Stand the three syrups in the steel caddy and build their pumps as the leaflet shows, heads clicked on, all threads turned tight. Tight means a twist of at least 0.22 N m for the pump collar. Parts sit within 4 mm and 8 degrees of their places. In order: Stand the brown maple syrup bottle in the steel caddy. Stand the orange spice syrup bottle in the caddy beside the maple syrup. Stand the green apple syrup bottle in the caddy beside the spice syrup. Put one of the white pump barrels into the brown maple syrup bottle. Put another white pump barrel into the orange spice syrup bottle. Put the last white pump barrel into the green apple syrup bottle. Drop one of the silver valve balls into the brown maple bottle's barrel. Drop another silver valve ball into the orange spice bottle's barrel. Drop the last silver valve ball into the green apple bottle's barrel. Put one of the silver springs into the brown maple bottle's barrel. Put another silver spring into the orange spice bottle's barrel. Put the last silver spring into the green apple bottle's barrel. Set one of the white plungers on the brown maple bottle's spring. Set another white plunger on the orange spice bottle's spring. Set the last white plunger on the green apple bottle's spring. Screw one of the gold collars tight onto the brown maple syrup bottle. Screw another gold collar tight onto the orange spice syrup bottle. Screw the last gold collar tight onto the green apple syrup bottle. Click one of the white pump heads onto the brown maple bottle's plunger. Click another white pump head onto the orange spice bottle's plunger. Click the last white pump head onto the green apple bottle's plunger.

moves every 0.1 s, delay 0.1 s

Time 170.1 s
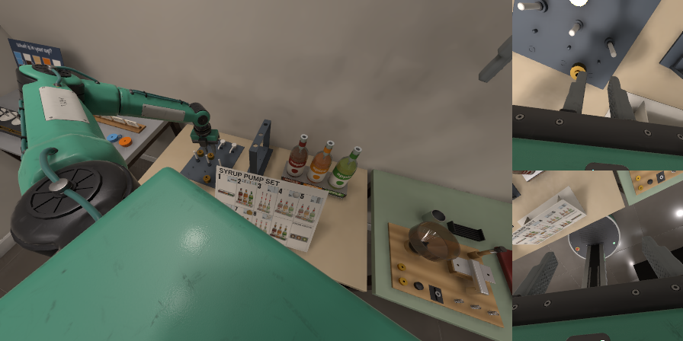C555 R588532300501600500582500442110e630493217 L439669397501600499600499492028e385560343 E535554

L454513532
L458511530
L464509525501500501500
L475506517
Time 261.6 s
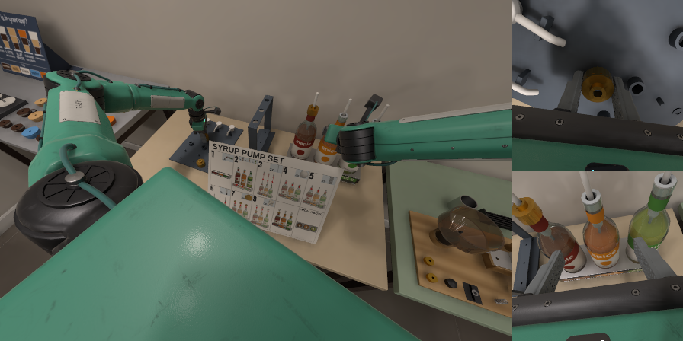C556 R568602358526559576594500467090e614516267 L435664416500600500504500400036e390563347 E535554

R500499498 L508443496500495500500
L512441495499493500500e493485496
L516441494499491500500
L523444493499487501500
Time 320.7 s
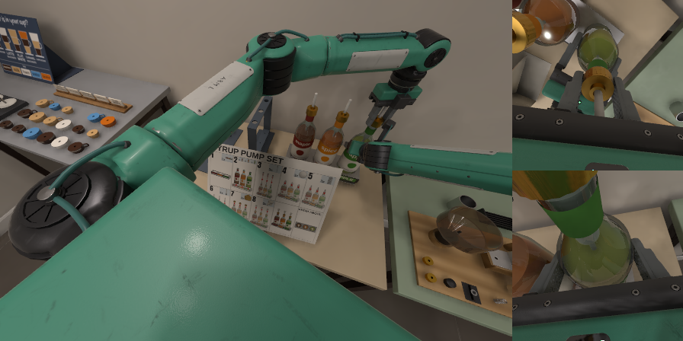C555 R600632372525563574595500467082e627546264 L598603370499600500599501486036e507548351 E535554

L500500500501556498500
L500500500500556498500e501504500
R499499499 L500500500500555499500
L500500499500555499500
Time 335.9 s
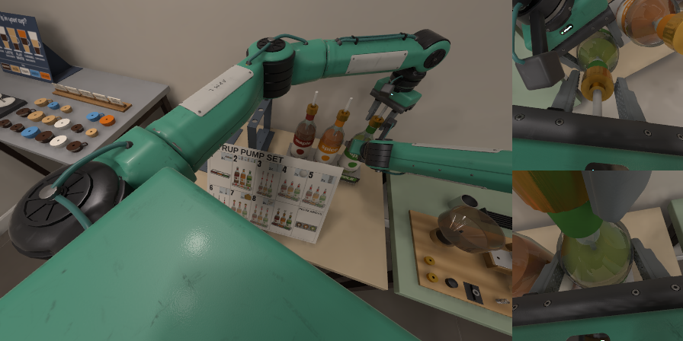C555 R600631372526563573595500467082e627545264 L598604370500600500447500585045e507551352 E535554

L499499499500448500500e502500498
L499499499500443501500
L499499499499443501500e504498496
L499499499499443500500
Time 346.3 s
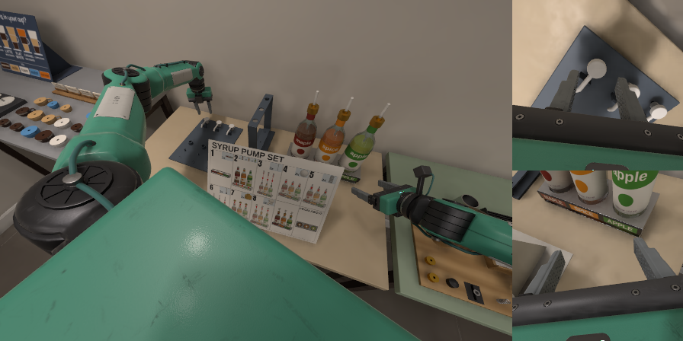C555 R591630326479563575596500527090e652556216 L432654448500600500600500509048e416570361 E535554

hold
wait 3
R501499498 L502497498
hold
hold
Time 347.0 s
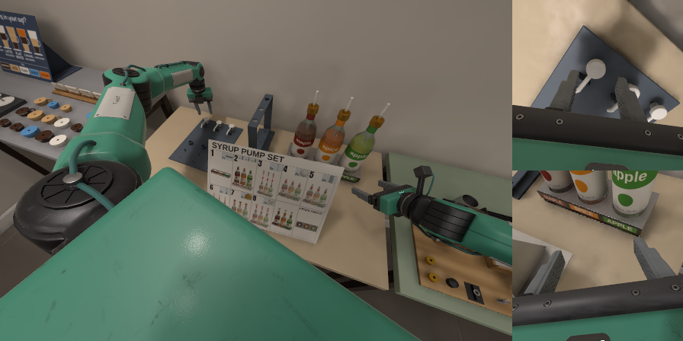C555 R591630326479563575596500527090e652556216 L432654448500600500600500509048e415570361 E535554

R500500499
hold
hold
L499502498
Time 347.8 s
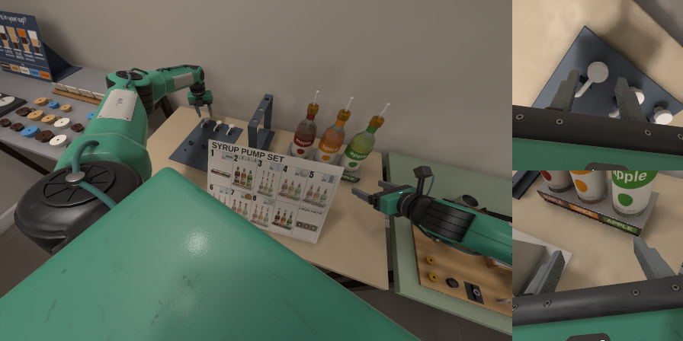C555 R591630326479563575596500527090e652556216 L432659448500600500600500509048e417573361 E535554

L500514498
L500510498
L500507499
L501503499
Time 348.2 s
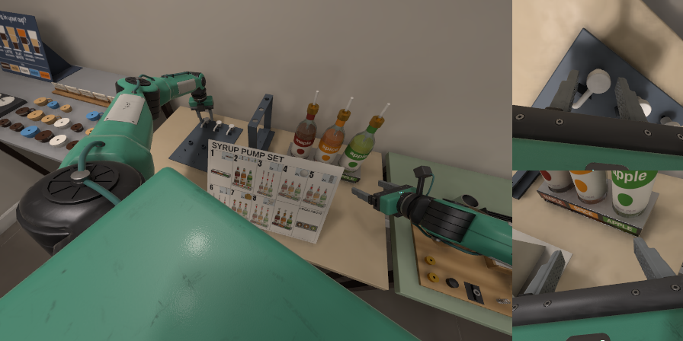C555 R591630326479563575596500527090e652556216 L432665448500600500600500509048e420576362 E535554

hold
hold
L500498498500499500460
L500498498500499500460
L500499498500500500460
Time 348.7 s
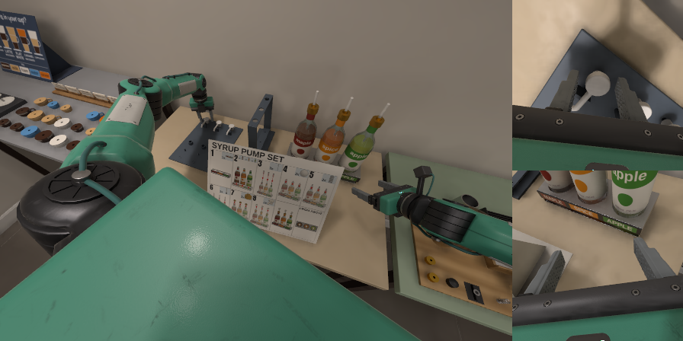C555 R591630326479563575596500527090e652556216 L432665448500600500599500510036e420577362 E535554

L500498499501500501490
L500498499501500501490
L500493498500500500490
L501485498
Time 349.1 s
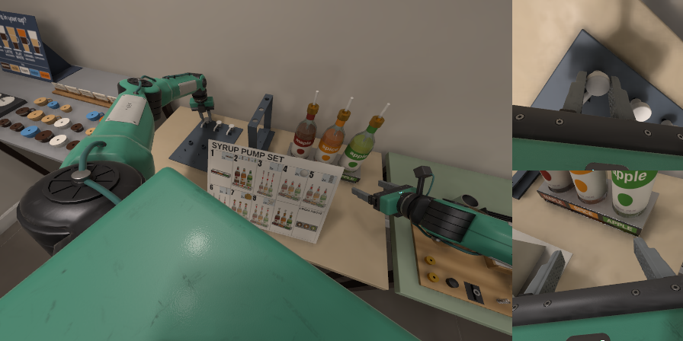C555 R591630326479563575596500527090e652556216 L432665448500600500600500510028e419576362 E535554

L504474496
L510466493
L522464487e486477498
L536466481
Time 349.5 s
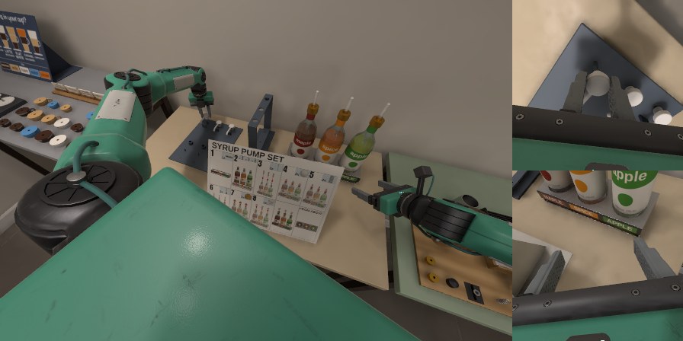C555 R591630326479563575596500527090e652556216 L435654446500600500599500510028e412568360 E535554

L543467477
L545467476499499500500
L545467476
L546467475e505487504
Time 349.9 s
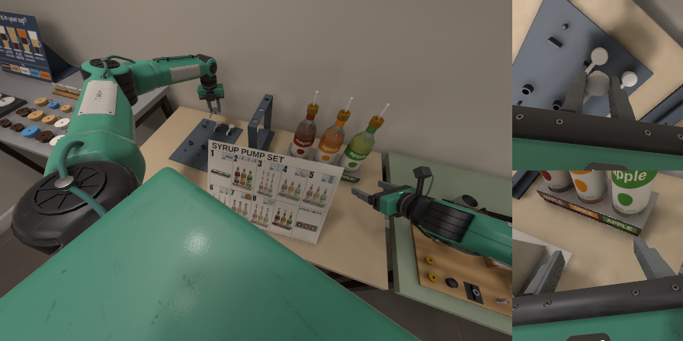C555 R591631326479563575596500527090e652556216 L454640437500600500599500511028e408561359 E535554

L545467475e507486504
L545467476499499499500
L545467476
L546467475500499500500
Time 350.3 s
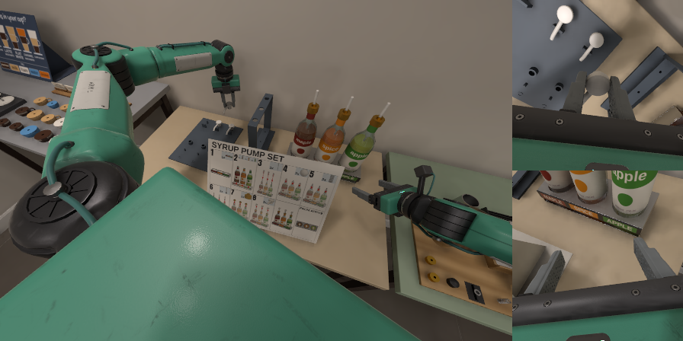C555 R591630326479563575596500527090e652555216 L474626427500600500599500512028e411555361 E535554

L545467476
L545467476e523488509
L545467476e526485509
L545468476499499500500
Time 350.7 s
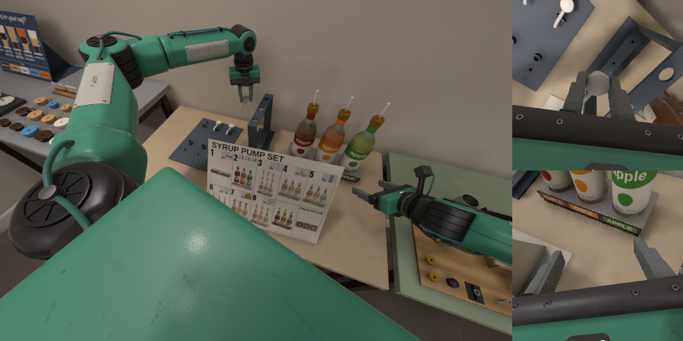C555 R591631326479563575596500527090e652556216 L493612417500600500599500513028e419551364 E535554

L545468475
L545467476
L544469476500499500500
L545467475e535483505
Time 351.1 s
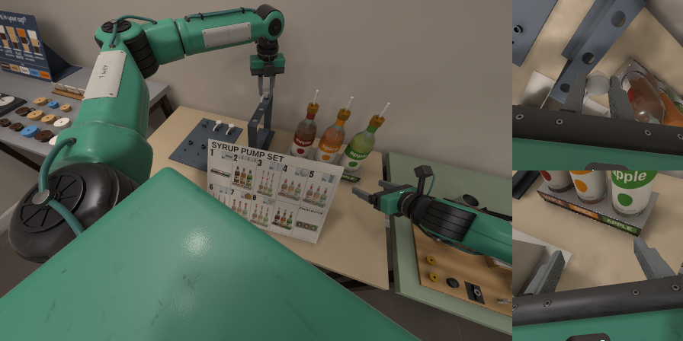C555 R591630326479563575596500527090e652555216 L513598407500600500599500514028e432545367 E535554

L545468476
L544468477
L543469476500499500500
L540470478e538484498
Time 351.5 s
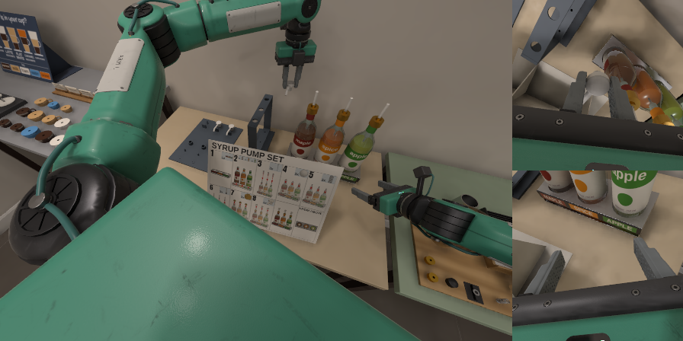C555 R591631326479563575596500527090e652556216 L533585397500600500599500515028e448538368 E535554

L533478482e532486497
L524488486
L514500491
L506508496
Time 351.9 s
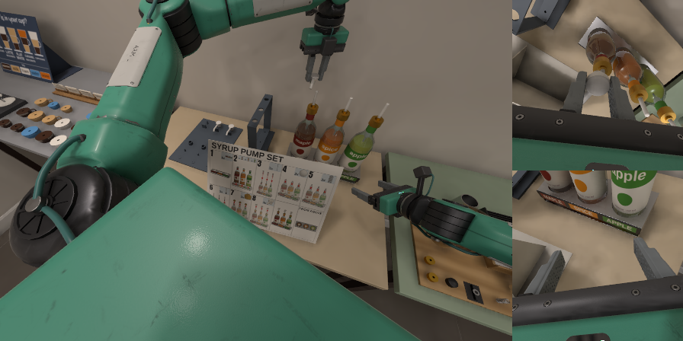C555 R591631326479563575596500527090e652556216 L546577391500600500599500516028e458534367 E535554

L500507499
L499502499
hold
hold
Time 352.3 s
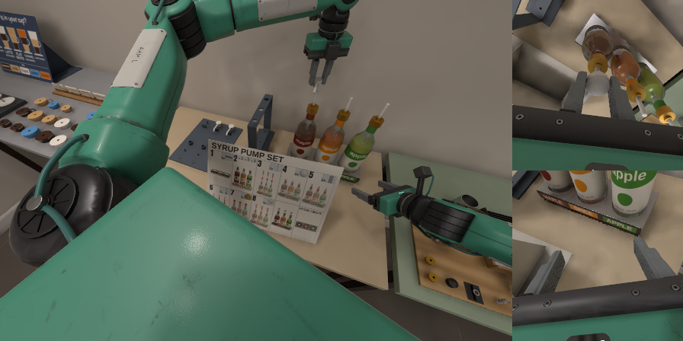C555 R591631326479563575596500527090e652556216 L548580390500600500599500516028e458535367 E535554

hold
hold
L498500500
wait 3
L499500496
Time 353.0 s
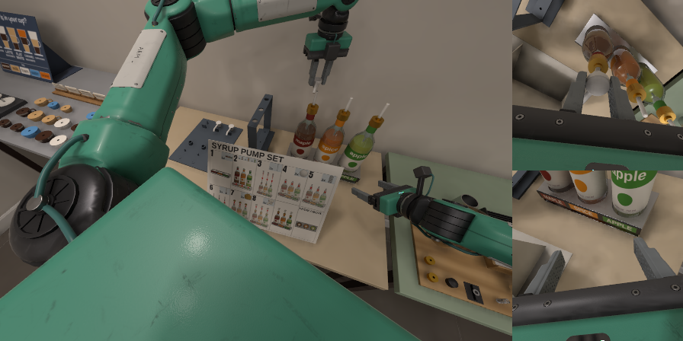C555 R591631326479563575596500527090e652556216 L547580390500600500599500516028e458536367 E535554

L500500493
L501500491
L502500492
L501500495
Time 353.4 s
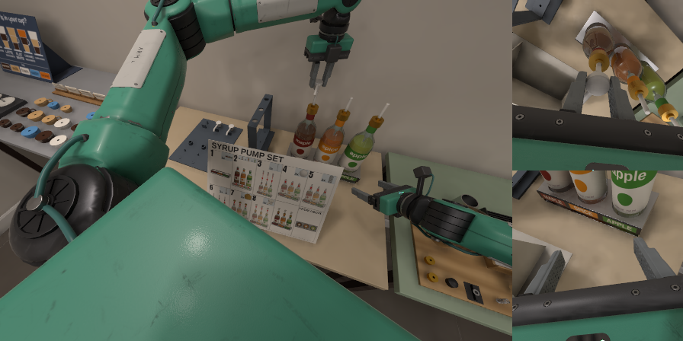C555 R591631326479563575596500527090e652556216 L548581387500600500599500516028e458536367 E535554

L500501498
L499502499
L499502499
L499503499
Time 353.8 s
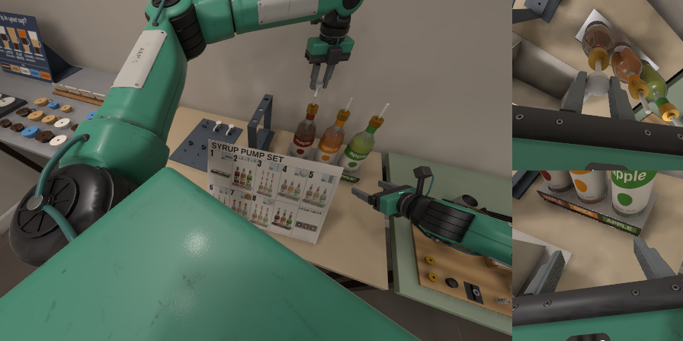C555 R591631326479563575596500527090e652556216 L548582387500600500599500516028e458536367 E535554

L499503499
L499503499
L499504499
hold
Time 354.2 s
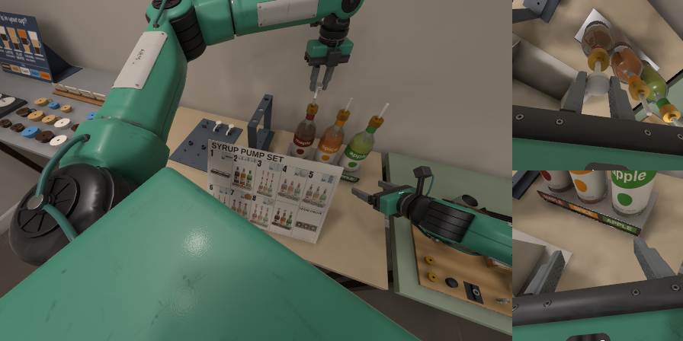C555 R591631326479563575596500527090e652556216 L548583387500600500599500516028e458537367 E535554

hold
hold
L499505500
L499507500
L499509500
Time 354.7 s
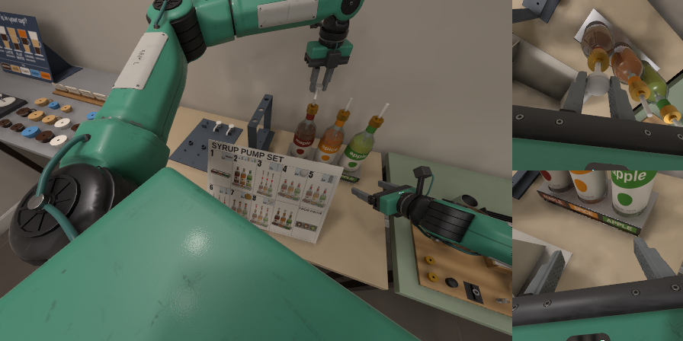C555 R591631326479563575596500527090e652556216 L548584387500600500599500516028e458538368 E535554

L499510500
L499511500
L499511500
hold
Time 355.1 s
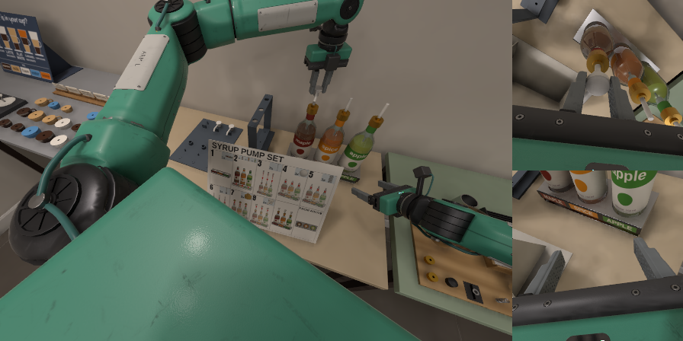C555 R591631326479563575596500527090e652556217 L549585388500600501599499516028e458538368 E535554

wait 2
L498504500
L498499500
L499497500
L499495499
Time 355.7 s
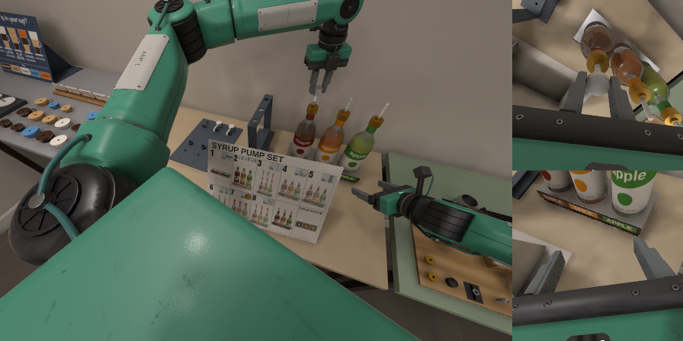C555 R591631326479563575596500527090e652556216 L548585387500600500599500516028e458538368 E535554

L498493498
L498493498
L499496499
hold
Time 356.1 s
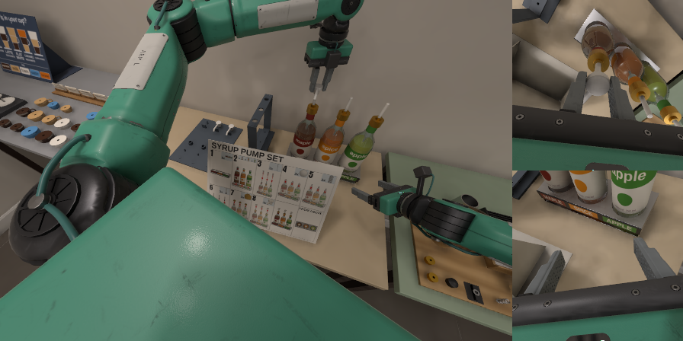C555 R591631326479563575596500527090e652556216 L548584387500600500599500516028e458538367 E535554

hold
hold
L499497499500500500520
hold
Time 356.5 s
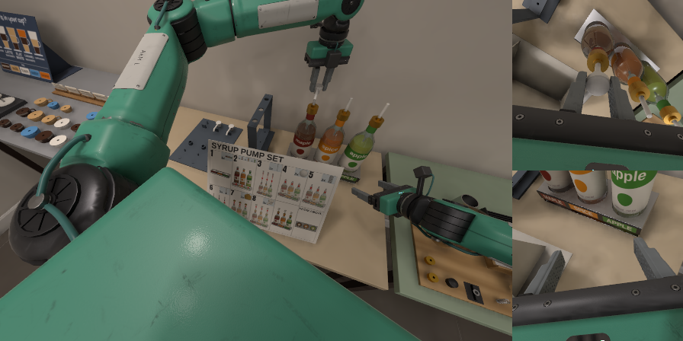C555 R591631326479563575596500527090e652556216 L548583387500600500599500516040e458538367 E535554

hold
hold
L499497499
L499490499e504495499
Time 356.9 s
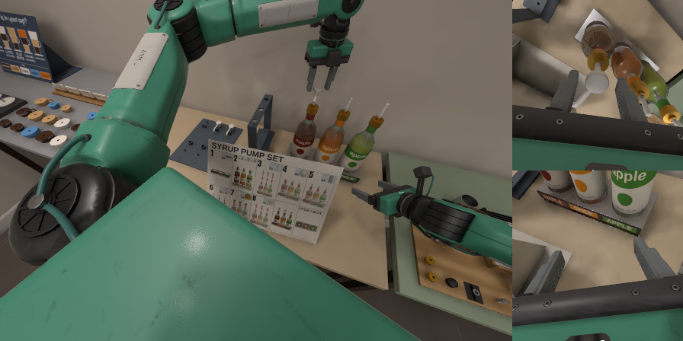C555 R591631326479563575596500527090e652556216 L548583387500600500599500516048e458537367 E535554

L498483500e503491498
L495477501e502491498
L488482504e495494499
L479495510e486501501
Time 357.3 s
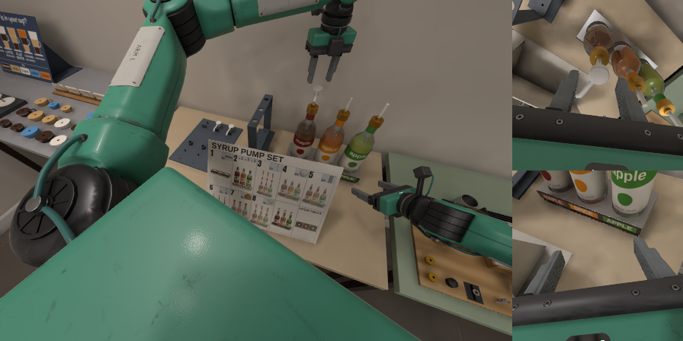C555 R591631326479563575596500527090e652556216 L546575388500600500599500516048e457533367 E535554

L468508517e476507502
L459515522500501500500e469511502
L453519524e464514501
L452520525e464513499
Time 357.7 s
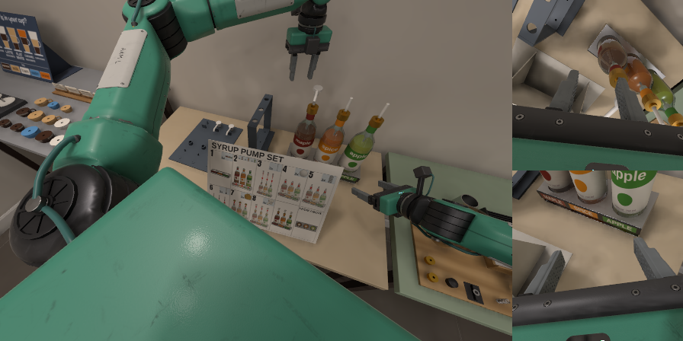C555 R591631326479563575596500527090e652556216 L530581397500600500599500515048e443537367 E535554

L451520526500501500500e464512497
L451520526
R500499499 L452520526
L453520525501501500500
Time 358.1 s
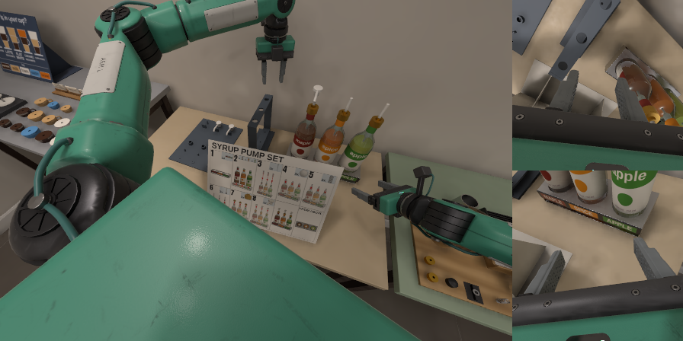C555 R591631326479563575596500527090e652556216 L509590409500600499599500514048e427543365 E535554

L452520525
L451519525500501500500e476509493
L452519525e481506494
L452520525e481509493
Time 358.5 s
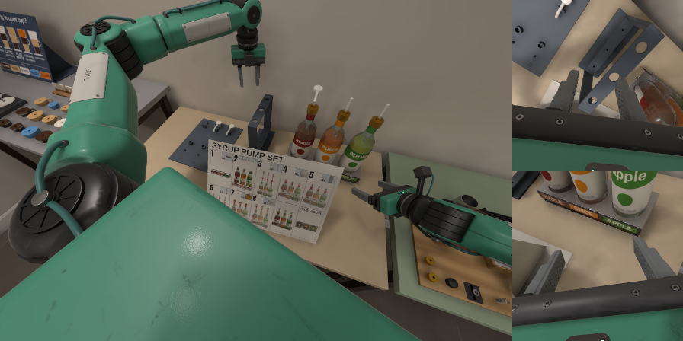C555 R591631326479563575596500527090e652556216 L487599420500600499599500512048e415547362 E535554

L453522525501501500500e484510494
L454523525e488508495
L456528523
L459532521
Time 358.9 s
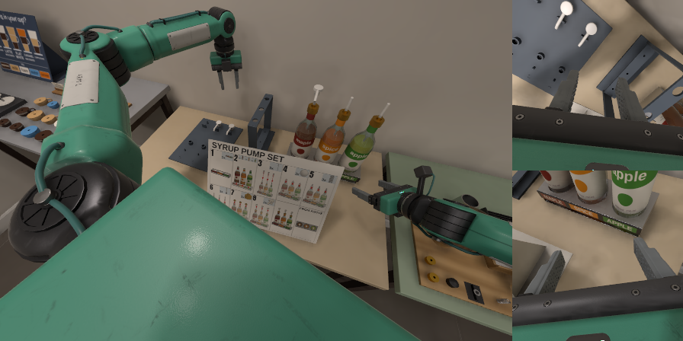C555 R591630326479563575596500527090e652555216 L467609431501600499599500511048e408551359 E535554

L464538519
L468544516501501500500
L475548513
L481551509e511515506
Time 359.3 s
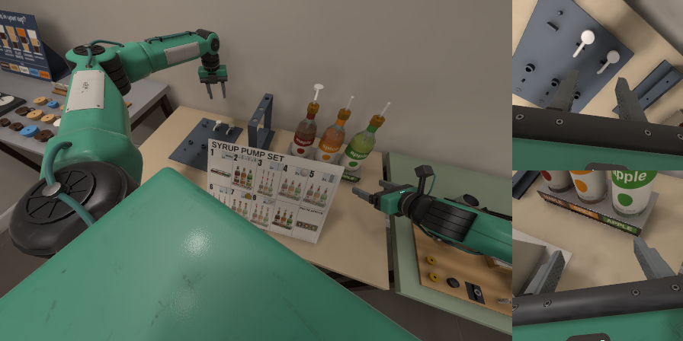C555 R591630326479563575596500527090e652555216 L453629439501600500599499510048e408558359 E535554

L487551506e513516505
L493546503
L497536500
L499523499
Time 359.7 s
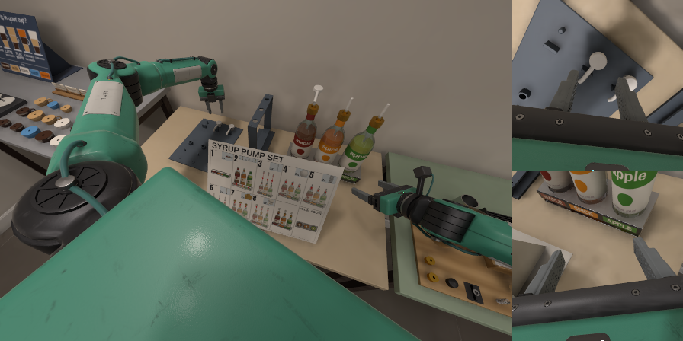C555 R591631326479563575596500527090e652556216 L448650441500600500600500510048e412566360 E535554

L501511499
hold
L500499498
hold
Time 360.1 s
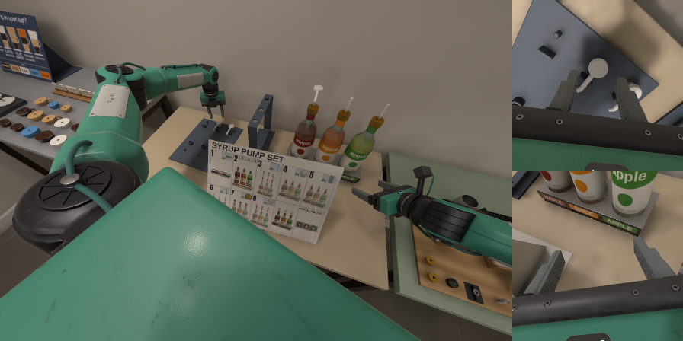C555 R591631326479563575596500527090e652556216 L449654441500600500600500510048e413568361 E535554

hold
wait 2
L501498498
L502497498
hold
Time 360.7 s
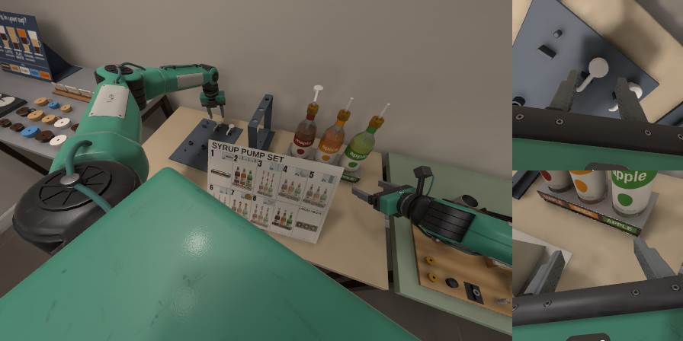C555 R591631326479563575596500527090e652556216 L449654441500600500600500510048e413568361 E535554

hold
L500499499
hold
L500503499
L501508498
L501515498
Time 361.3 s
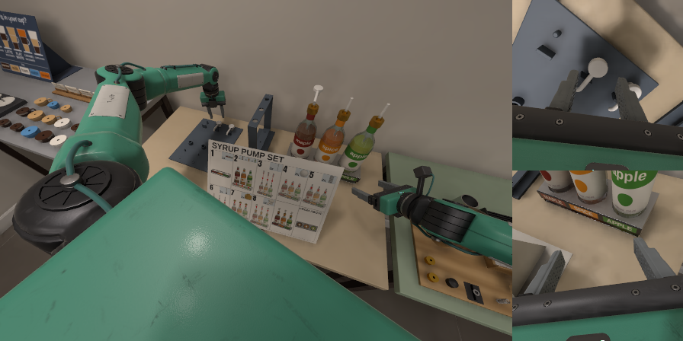C555 R591631326479563575596500527090e652556216 L449655441500600500599500510048e413569361 E535554

L500518499
L501516499
L500513499
L500509498
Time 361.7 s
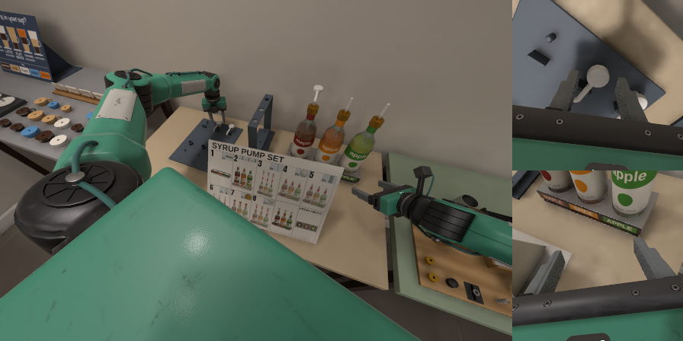C555 R591631326479563575596500527090e652556216 L449662441500600500600500510048e416573361 E535554

L500507498
L501503499
hold
hold
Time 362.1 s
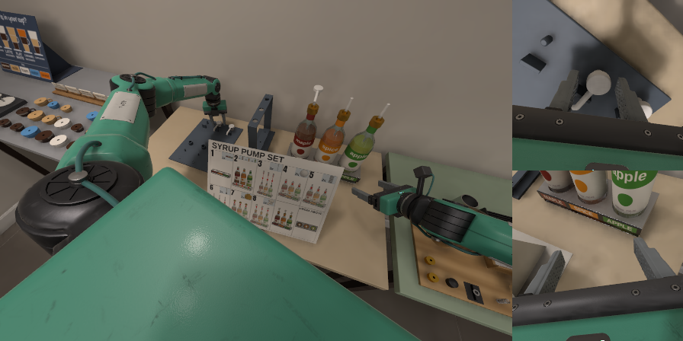C555 R591631326479563575596500527090e652556216 L449666441500600500600500510048e417574361 E535554

hold
L499499499500500500460
L500499499500500500460
L501498498500500500460
L500498498500500501471
